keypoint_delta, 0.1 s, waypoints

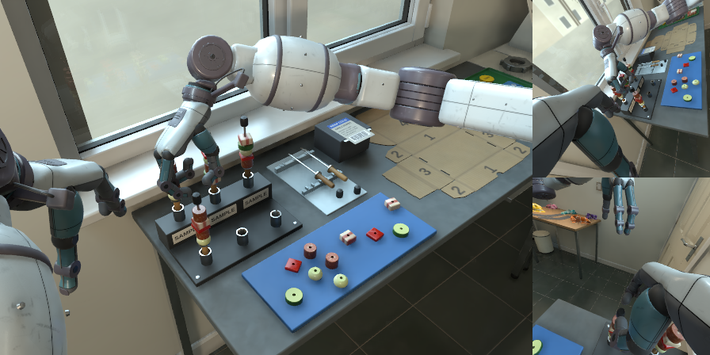R -150 567 674, 22 94 -27, -79 1 -62, 14, tips 24 33 133, 26 82 135, 9 53 89. L -257 459 445, 0 100 0, -15 0 -99, 119, tips 22 14 152, 30 -130 154, 6 -130 154. Base. Camera 1576, -2 62 78, 100 3 0

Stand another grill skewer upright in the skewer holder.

R551490531494500495502500501t500502500i500500500m500501503 L500500501501501500498500500 B500500500
